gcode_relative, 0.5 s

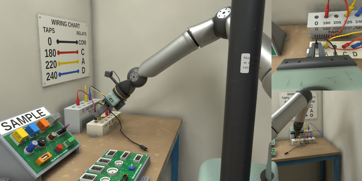R 317 631 80, -6 73 -68, 100 8 0, 11. Base. Camera -525 201 343, 94 30 -18, 30 -95 0

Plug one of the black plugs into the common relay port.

G91 G1 X0.7 Y-0.5 Z-19.6 A0.0 B0.0 C0.0 S0.0
